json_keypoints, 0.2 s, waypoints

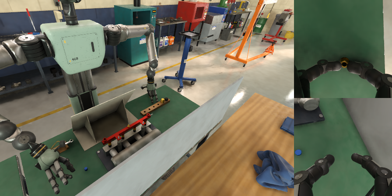R 578 -314 141, 64 39 -66, 77 -37 52, 30, tips 0 -25 144, 23 102 129, 0 23 146, -23 101 131. L 251 475 4, 12 -4 -99, -94 31 -13, 8, tips 0 16 129, 23 -92 138, 0 -10 129, -23 -94 137. Base. Camera 1022 -284 833, -58 54 -61, 65 76 5
{"right": {"points": [501.9, -361.1, 221.2, 558.9, -304.5, 128.6, 597.4, -323.2, 154.3], "thumb": [0.0, -24.7, 144.4], "index": [23.0, 102.2, 129.5], "middle": [0.0, 22.9, 146.3], "ring": [-23.0, 100.7, 131.0]}, "left": {"points": [236.0, 479.7, 122.9, 237.6, 479.7, 2.2, 263.6, 471.2, 5.6], "thumb": [0.0, 15.5, 128.7], "index": [23.0, -91.8, 138.1], "middle": [0.0, -9.8, 129.2], "ring": [-23.0, -93.8, 136.6]}, "base": [0.0, 0.0, 0.000]}

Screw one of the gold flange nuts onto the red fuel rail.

{"right": {"points": [501.8, -361.1, 221.3, 558.5, -304.4, 128.5, 597.6, -323.4, 154.6], "thumb": [0.0, -25.6, 144.3], "index": [23.0, 102.2, 129.2], "middle": [0.0, 23.0, 146.2], "ring": [-23.0, 103.4, 128.3]}, "left": {"points": [238.0, 479.9, 132.2, 243.2, 478.7, 11.9, 262.0, 472.5, 14.5], "thumb": [0.0, 6.6, 123.6], "index": [23.0, -88.8, 140.1], "middle": [0.0, 2.0, 122.6], "ring": [-23.0, -88.4, 140.2]}}
